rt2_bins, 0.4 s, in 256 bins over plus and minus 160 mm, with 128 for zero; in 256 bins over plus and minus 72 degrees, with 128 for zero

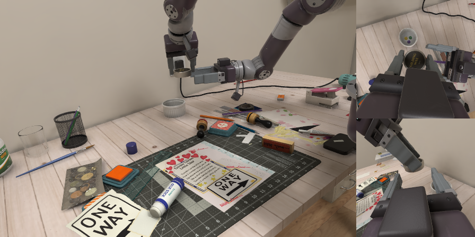R 649 56 162, 48 88 1, 88 -48 1, 80. L 671 93 194, 47 -26 -84, -48 -87 0, 59. Camera -25 565 378, 78 -49 -39, -57 -82 -11

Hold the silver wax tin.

0 141 155 128 128 129 128 49 128 128 128 128 128 128 121
